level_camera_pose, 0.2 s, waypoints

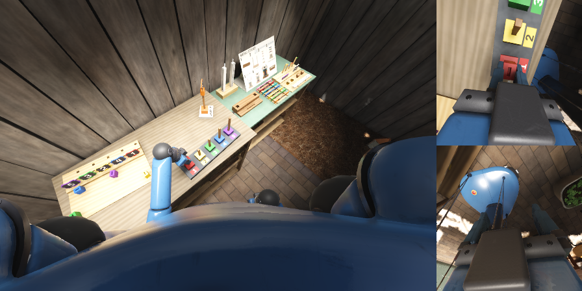R 186 793 82, 0 100 1, 99 0 14, 94. L -173 741 313, 23 94 24, 71 0 -71, 25. Base. Camera 1649, 0 88 48, 100 0 0
R546698271500600501599500514094 L457685328523594524571500429025 B500500500

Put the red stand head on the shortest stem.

L457686328523594524571500429036
